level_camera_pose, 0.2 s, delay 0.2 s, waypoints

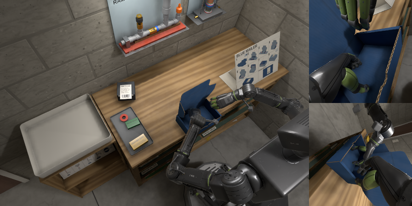R 387 1102 648, -29 86 41, -84 -3 -54, 14, tips 15 33 124, 21 62 124, 4 63 124, -12 63 121, -27 62 109. L 268 1194 588, 0 100 1, -10 1 -100, 66, tips 14 -3 124, 21 -85 125, 4 -84 125, -12 -85 122, -27 -88 109. Base. Camera 1990, 0 86 51, 100 0 0
R597775412471586541416497446014t500500500i500500500m500500500r500500500l500500500 L567798397500600501490501400066t500500500i500500500m500500500r500500500l500500500 B500500500

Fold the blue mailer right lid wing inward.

R600769414462591517416474453047t500484500i499516501m500514500r500515500l500519500 L566804396501600499490499400051t501489500i500504500m500501500r500499499
